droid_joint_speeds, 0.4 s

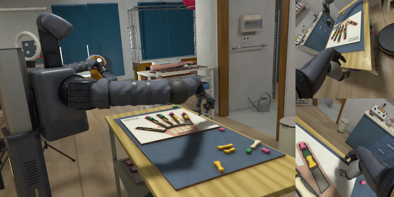R joints 85 35 -88 69 65 -54 52, 729 -209 78, 3 16 -99, 99 -12 1, 20, tips 15 22 124, 15 71 126, 6 43 74, -10 41 65, -21 39 60. L joints 97 70 -91 76 126 -83 -70, 520 410 162, 0 0 -100, -24 97 0, 20, tips 15 -23 125, 15 -71 126, 7 -44 74, -10 -41 66, -21 -39 60. Torso joints 548. Base. Camera -248 -1002 463, 59 77 -23, 78 -62 -8

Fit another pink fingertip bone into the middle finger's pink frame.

[-0.05, 0.40, 0.09, -0.14, 0.69, 0.15, -1.68, 0.80, 0.000, 0.000, 0.000, 0.000, 0.000, 0.000, 0.000, 0.000, 0.000, 0.000, 0.000, 0.000, 0.000, 0.000, 0.000, 0.01, 0.00, 0.00, -0.01, 0.00, -0.02, 0.01, 0.80, 0.000, 0.000, 0.000, 0.000, 0.000, 0.000, 0.000, 0.000, 0.000, 0.000, 0.000, 0.000, 0.000, 0.000, 0.000, -0.008, 0.000, 0.000, 0.000]
